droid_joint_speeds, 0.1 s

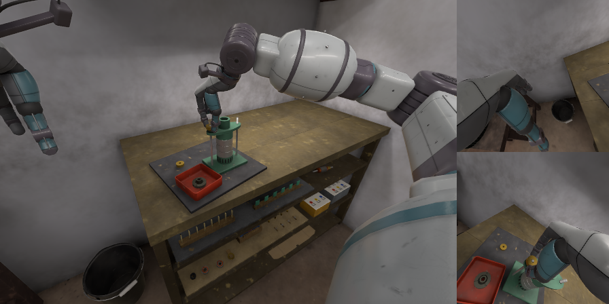R joints -3 92 55 120 72 -78 48, 642 -499 188, 0 0 -100, 96 -28 0, 13, tips 22 34 153, 23 80 155, 9 55 82. L joints 141 20 -80 103 70 -96 81, 721 -109 283, 0 0 -100, -100 0 0, 119, tips 22 14 152, 30 -130 154, 6 -130 154. Torso joints 278. Camera 233 -71 448, 52 -67 -53, -79 -61 0

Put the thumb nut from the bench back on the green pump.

[0.00, 0.00, 0.00, 0.00, 0.00, 0.00, 0.00, 0.88, -0.005, -0.069, 0.009, -0.011, 0.061, 0.011, 0.000, 0.000, 0.000, 0.00, 0.00, 0.00, 0.00, 0.00, 0.00, 0.00, 0.00, 0.000, 0.000, 0.000, 0.000, 0.000, 0.000, 0.000, 0.000, 0.000, 0.000]
